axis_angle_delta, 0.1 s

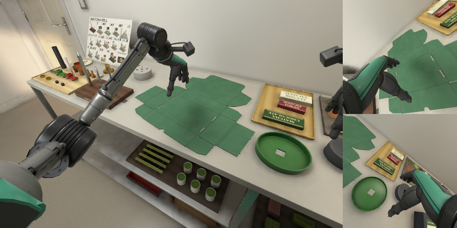R 568 -203 1021, -4 1 -100, 98 -20 -4, 96, tips 15 -12 123, 21 106 124, 4 106 125, -13 107 122, -28 104 102. L 627 237 1001, -4 0 -100, -98 17 4, 96, tips 15 12 123, 21 -106 124, 4 -106 125, -13 -107 122, -28 -104 102. Base. Head 23 34. Camera 132 35 1315, 69 33 -64, 40 -92 -5

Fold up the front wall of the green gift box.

right position: 0.0 0.0 0.0; rotation: 0.94 0.30 0.17 0.1; thumb: 0.0 0.0 0.0; index: 0.0 0.0 0.0; middle: 0.0 0.0 0.0; ring: 0.0 0.0 0.0; little: 0.0 0.0 0.0
left position: 2.5 -2.1 -0.4; rotation: -0.03 -0.18 -0.98 1.3
